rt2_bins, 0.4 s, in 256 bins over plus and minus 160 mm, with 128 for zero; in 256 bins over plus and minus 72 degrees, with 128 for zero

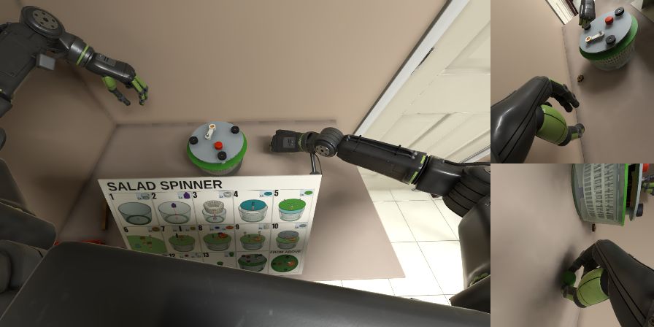R 550 -51 18, 62 6 -78, -10 100 0, 10, tips 15 30 124, 15 66 125, 7 44 66, -10 40 59, -21 40 53. L 521 436 195, 0 0 -100, -37 93 0, 27, tips 15 -26 125, 23 -68 125, 6 -68 126, -10 -41 66, -21 -39 59. Base. Head 9 56. Camera 94 12 561, 55 8 -83, 15 -99 0

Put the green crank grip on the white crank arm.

0 128 128 131 128 128 128 255 128 128 128 128 128 128 128 129 126 128 128 128 128 128 127 128 128 128 128 128 128 183 128 128 128 128 128 128 128 128 128 128 128 128 128 128 128 128 128 128 128 128
